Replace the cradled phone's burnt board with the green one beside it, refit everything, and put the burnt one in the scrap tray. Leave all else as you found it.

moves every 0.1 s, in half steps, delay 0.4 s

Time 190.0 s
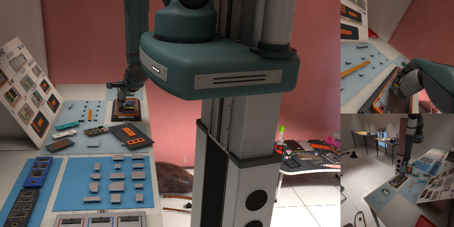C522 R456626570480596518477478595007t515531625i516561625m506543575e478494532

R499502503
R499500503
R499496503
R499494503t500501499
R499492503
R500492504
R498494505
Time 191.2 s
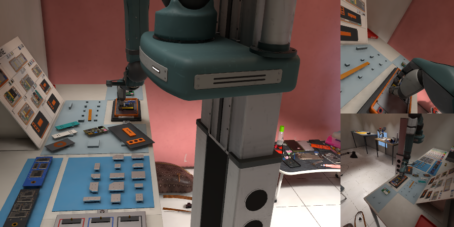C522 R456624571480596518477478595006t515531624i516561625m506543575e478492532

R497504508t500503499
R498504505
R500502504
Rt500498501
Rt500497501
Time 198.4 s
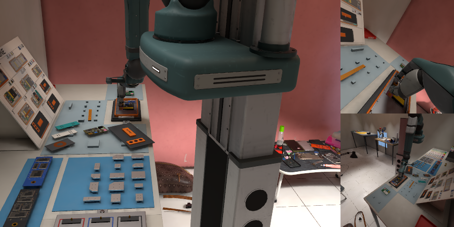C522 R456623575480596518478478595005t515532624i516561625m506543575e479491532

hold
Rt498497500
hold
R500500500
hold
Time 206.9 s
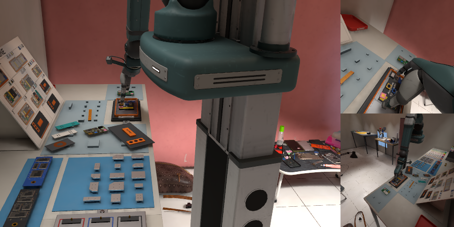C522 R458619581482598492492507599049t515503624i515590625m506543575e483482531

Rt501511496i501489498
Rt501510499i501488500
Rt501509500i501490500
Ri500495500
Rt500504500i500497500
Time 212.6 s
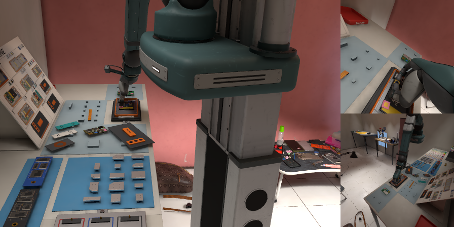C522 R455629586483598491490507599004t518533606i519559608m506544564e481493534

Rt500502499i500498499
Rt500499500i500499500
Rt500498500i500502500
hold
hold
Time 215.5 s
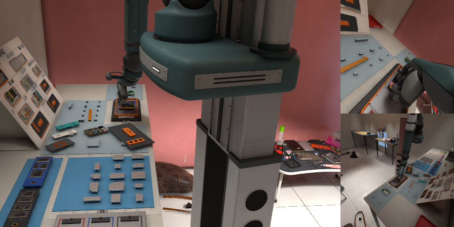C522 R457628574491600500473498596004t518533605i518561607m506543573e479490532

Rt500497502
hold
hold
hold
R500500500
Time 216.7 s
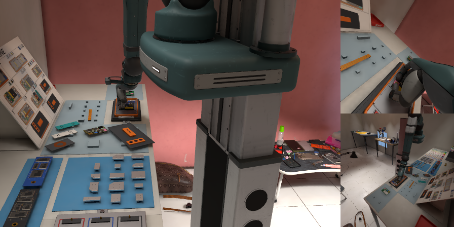C522 R456630574491600500473497596005t518532606i518561608m506543574e479492532

Rt499504500i500495500
hold
Rt500504500i500495500
Rt500498500i500499499
Rt501501499i501497498m500500498
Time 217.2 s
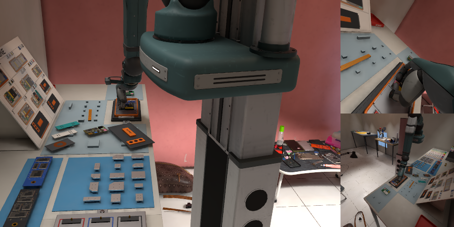C522 R456630574491600500473497596003t517534606i518560608m506543574e479492532

Rt501502498i501496497m500500497
Ri501497499m500500497
Rt501504498i501496498m500500497
Rm500500497
Rm500500497
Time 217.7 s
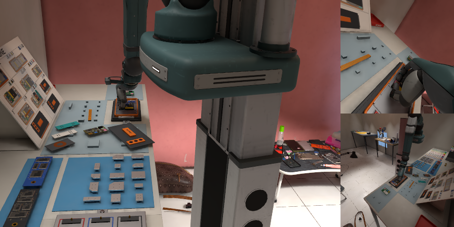C522 R456630574491600500473497596001t517535606i519558608m506543573e479492532

Rm500500497
R500498500
R500492500m500500497
R498484501
R494474506502496499500m500500497
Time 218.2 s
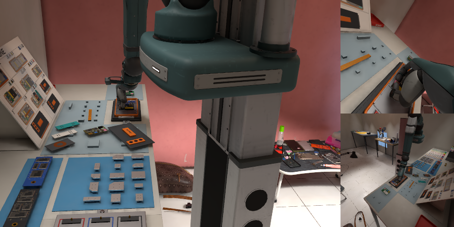C522 R456630574491600500473497596001t518535606i519557608m506543568e479492532

R489468510504492495500
R483476520507484492500
R477492526510480488500m500501499
R473498530511478487500
R474500532511478487500
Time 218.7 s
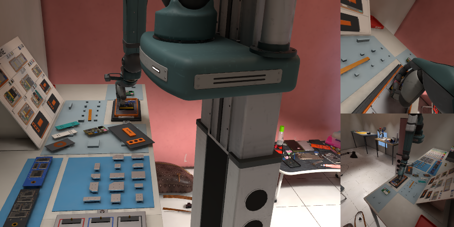C522 R455625576492600501470496595001t518535606i519557608m506543564e479488531

R474500532511478487500
R473500530514478488500
R473498530514478488500
R473498530513478486500
R473500530513480486500
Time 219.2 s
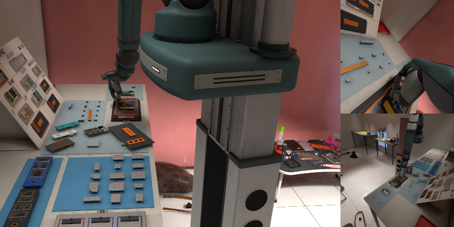C522 R449624584502599510452492587001t518535606i519557608m506544563e476490531

R475500529514480488500
R475500529513480486500
R475500529513480486500
R473498530513480486500
R473500530514480488500
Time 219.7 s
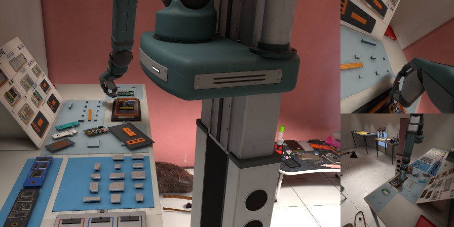C522 R443624592511597524435489575001t518535606i519557608m506544563e474494531

R475500529514480488500
R475500529514482488500
R475500529515482485500
R475500529515480485500
R475500529515482485500
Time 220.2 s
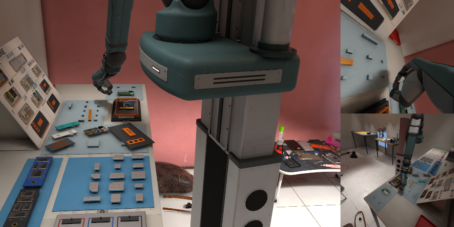C522 R436624601517591538421490560001t518535606i519557608m506544563e471499530

R475500529515482485500
R475502529515482485500
R476504526514484488500
R483516518511488492500
R490528512506494494500
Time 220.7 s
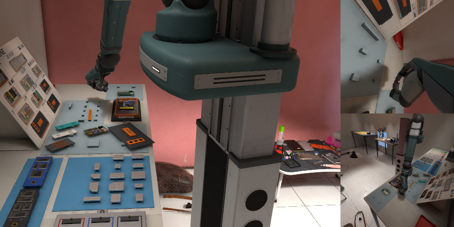C522 R430624610521583552411494544001t518535606i519557608m506544563e469505530

R496534505
R498530501
R499518498
hold
hold
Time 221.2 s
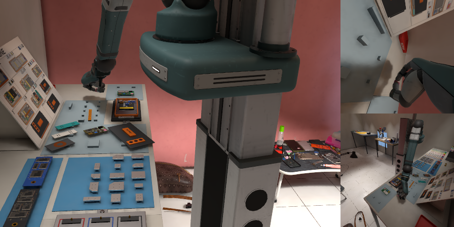C522 R426629615522577560407498536001t518535606i519557608m506544563e468515530

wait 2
R500506500
R500512500
R500512500
R500508500
hold
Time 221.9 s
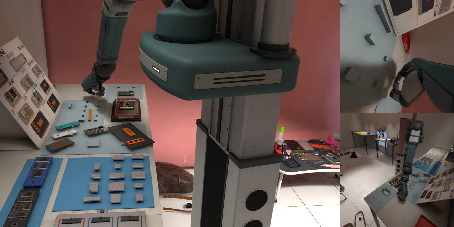C522 R426631614521577560407498536001t518535606i519557608m506544563e468518530

hold
hold
Rt500502499i500498499
Rt501500500i500499500
Rt500498500i500502500
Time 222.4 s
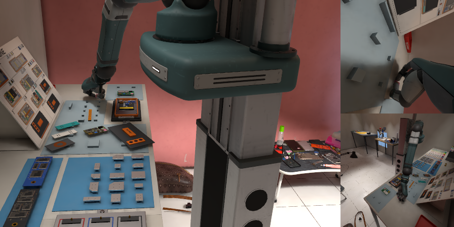C522 R426633614521577560407498536001t518535606i519557608m506544563e468520530

Rt500496500i500504500
Ri500505500m500500501
Ri499504500m500499506
Rm500500506
Rm500500506
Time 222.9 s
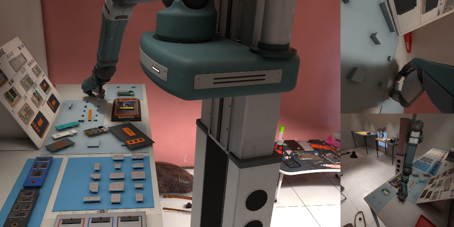C522 R426633614521577560407498536004t518533606i519559608m506544563e468520530

R500496500m500500506
R500486500
R500480500499502503500
R500480500493508508500
R500486500488512511500
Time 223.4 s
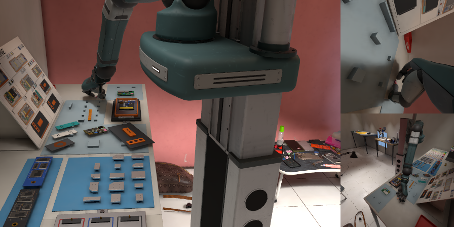C522 R426633614521577560407498536008t518531606i518563608m506544570e468520530

R501490502484516513500
R501496502483518516500
R501498502483520516500
R501498502483520516500
R501496502483520516500
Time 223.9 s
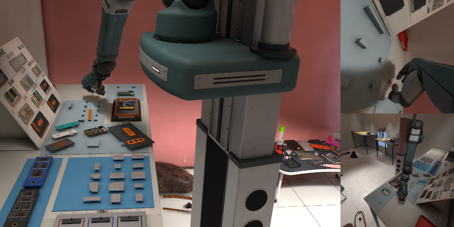C522 R426629614520583553410494544008t518531606i518563608m506543574e469515530

R503496501483520516500
R503498501482520514500
R501498502482520514500
R501498502485520515500
R501498502485522515500
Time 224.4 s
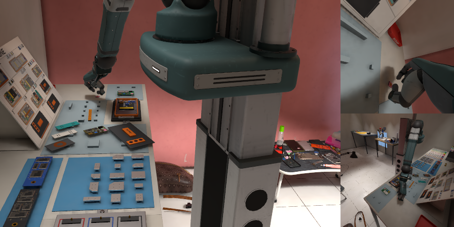C522 R426629614516592536421490561008t518531606i518563608m506543574e470514531

R503498501485522515500
R503498501484522513500
R503498501484522513500
R503498501484522513500
R503500501484522513500
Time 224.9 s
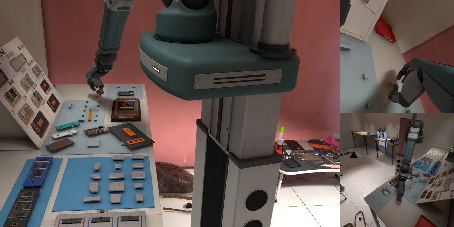C522 R426629614509598519436491576008t518531606i518563608m506543574e471514531

R503500501487522514500
R503500501487524514500
R503498501486522512500
R503498501489516508500
R502500499494510506500
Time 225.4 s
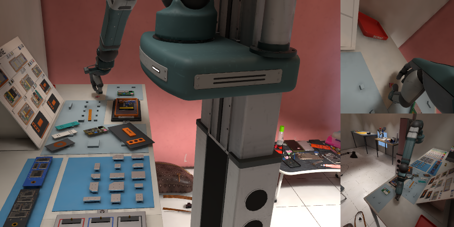C522 R427628613500600506452495587008t518531606i518563608m506543574e471514532

hold
R500500500
hold
hold
hold
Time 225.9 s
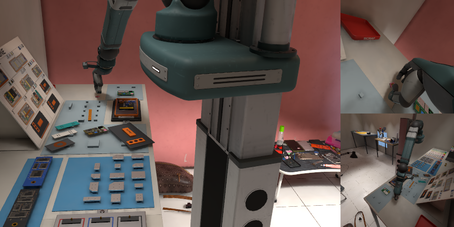C522 R427628613492600497466500594008t518531606i518563608m506543574e472515532

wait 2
R498504501501502502500t499496500i499504500
R496510502502504504500
R495516503501506506500
R496516505502506508500
R497516504503504505500
R498516501
R498514501
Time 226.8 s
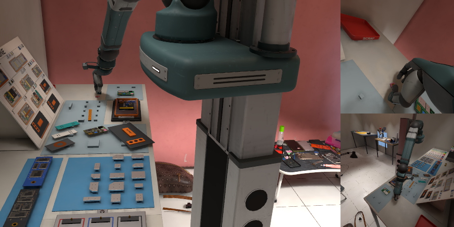C522 R426630614490600498467499595013t517527606i517566608m506543574e472517532

R499512503
R500508504
R499502507
R502500508
R503500510
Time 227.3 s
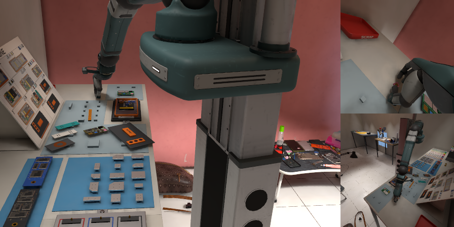C522 R425634614487599499470497595014t517527606i517567608m506543574e472522531

R503500510500500500500
R503500510
R501500511
R501500511500500500500
R501500511
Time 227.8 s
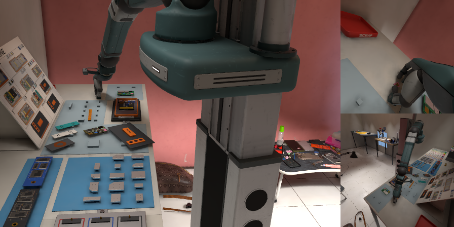C522 R426635616488599500470497595014t517527606i517567608m506543574e473525531

R500500509
R501500506
R501498502
R504490498502498499500
R505482497504498498500
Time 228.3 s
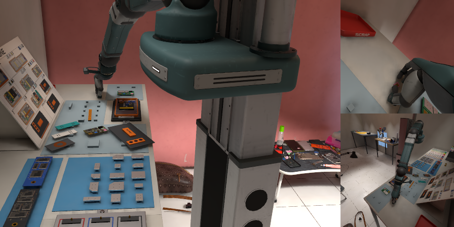C522 R426635619488599500470497595014t517527606i517567608m506543574e474528531

R508478498504496498500
R510478497504496498500
R506484499504498498500
hold
R500500500500500500500
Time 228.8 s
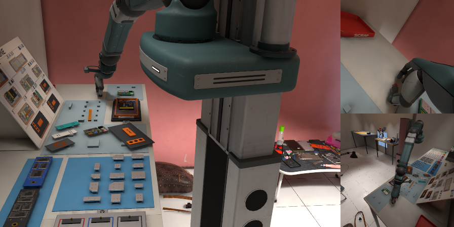C522 R427632619489599501469495595014t517527606i517567608m506543574e474524532

hold
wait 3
R499502498496500500500
R496504497493502499500
R496506497490502498500
R496508500490502498500
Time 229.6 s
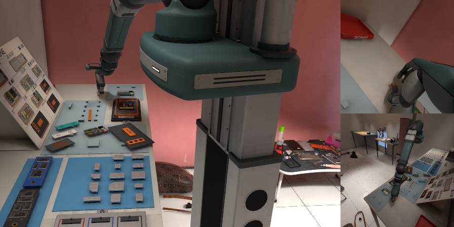C522 R428630619490599503468494594014t517527606i517567608m506543574e474521532

R497510499492502497500
R499512498493502499500
R499512498
R499514498
R499510498500500500500
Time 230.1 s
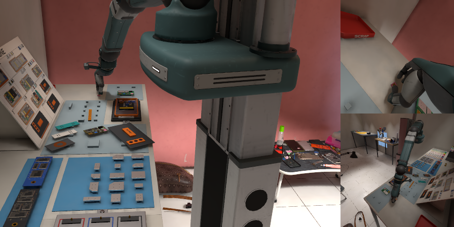C522 R427632618491599495470502595014t517527606i517567608m506543574e474525532

R500506496
R501502493
R502500490
R501500488
R499500489
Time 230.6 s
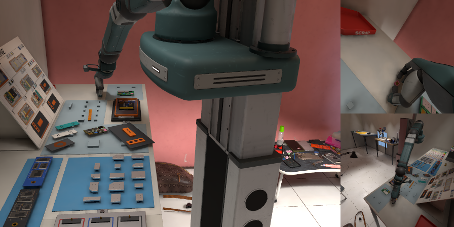C522 R427635618491599493470504595014t517527606i517567608m506543574e474529531

R497500490
R499500489500500500500
R499500489
R499500489
hold
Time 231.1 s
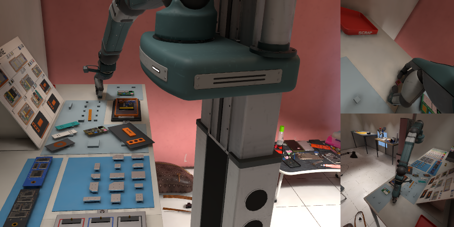C522 R427635615491599494470503595014t517527606i517567608m506543574e473525531

hold
R501494502501502502500
R501488506504502503500
R504482507506502503500
R506480508509502504500
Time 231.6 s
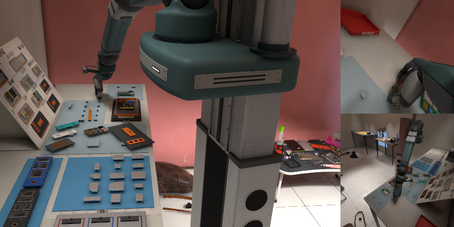C522 R427635613491599494470503595014t517527606i517567608m506543574e473523532

R508482507510504506500
R506486503508504507500
R504492503
hold
hold
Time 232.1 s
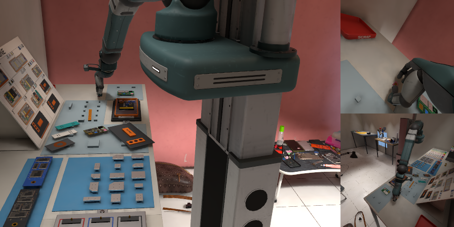C522 R428631615487599500472496596014t517527606i517567608m506543574e473518532

hold
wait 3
R498512501501498497500t500502500i500498499
R496524502503496496500t501508498i502492497m500500498
R498526501501496497500t500503499i500497499m499500500
R498518501t501509497i501492497m500500498
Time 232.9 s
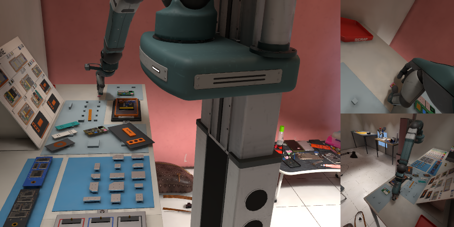C522 R428630616485599502473494596014t517527606i517567608m506543574e473517533

R500510500t500499501i500499501m500500501
Rt500505499i501494499m500500499
Rt499495502i499504502m500500502
Rt500495503i499504502
Rt500493503i499505502
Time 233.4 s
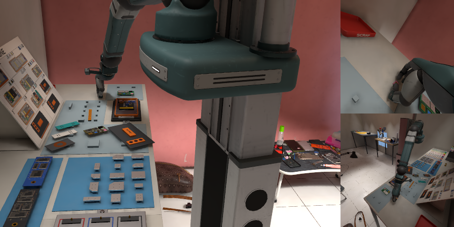C522 R428634616487599502471494595003t518534604i518560605m506543572e474523532

Rt500496502
Rt500499500
Rt500501500
R500502500
hold
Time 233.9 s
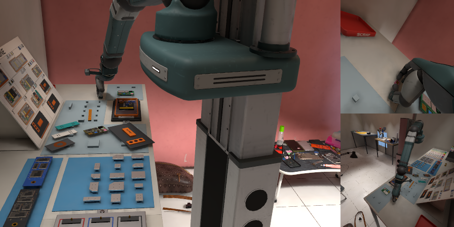C522 R428634616487599502471494595009t518529607i518563607m506543574e474523532

hold
R500502500t500505500i501495500
hold
Ri501495500
Rt499500500i500499500
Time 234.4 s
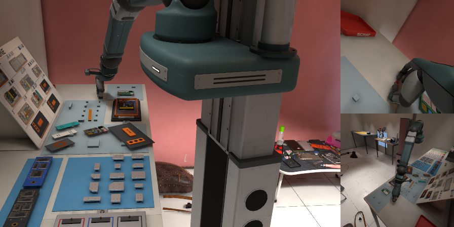C522 R428634616487599502471494595008t518530606i518563608m506543574e474523532

Rt500500499i500498499m500500499
Rt500502498i500496497m500500497
R500502500
Rt501504499i501495498m500500497
Rm500500497
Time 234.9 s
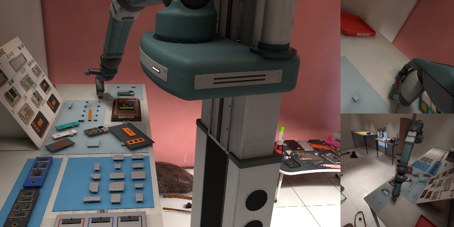C522 R428635616487599502471494595004t517533606i518560608m506543574e474523532

Rm500500497
Rm500500497
R500500500
R500492500m500500497
R504480500
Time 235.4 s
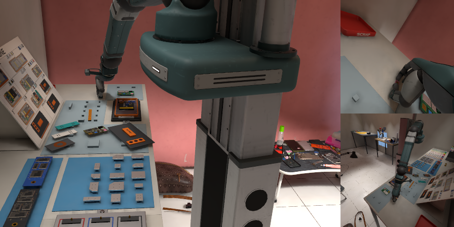C522 R428635616487599502471494596004t518533606i519560608m506543569e474523532

R517462502500502500500t500504498m500500497
R537456505500506500500
R564466509502508499500
R584484510501510497500m500501499
R597494512501512497500
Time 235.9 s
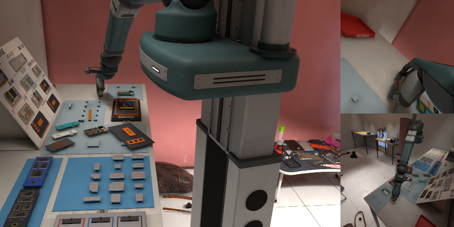C522 R429631616487599502471494596004t518533607i519559608m506543565e474518533

R597498512499514498500
R590504511499512498500
R575510510501510497500
R551518507
R530520505500504500500
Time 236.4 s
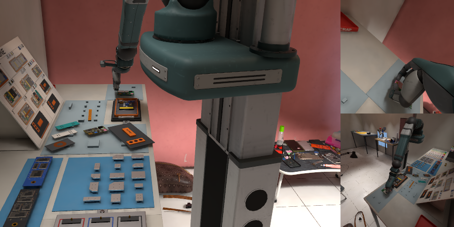C522 R450626619488599504481494598004t518533607i519559608m506544563e483508536

R513512502
hold
hold
hold
hold
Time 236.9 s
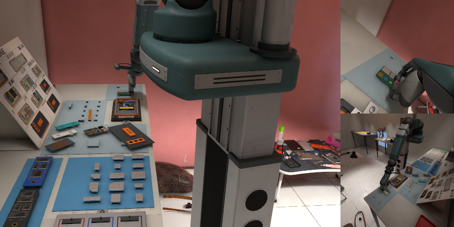C522 R462630621489599505487494599004t518533607i519559608m506544563e488510538

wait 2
R500504500499498498500
R501508502
R501510502
R500508500
hold
R500502500
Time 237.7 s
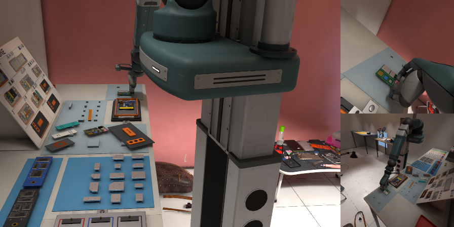C522 R462631621490599504486494599004t518533607i519559608m506544563e489511538

hold
hold
Rt500503498i500497499
Rt500501499i500499499
Rt500499500i500501500
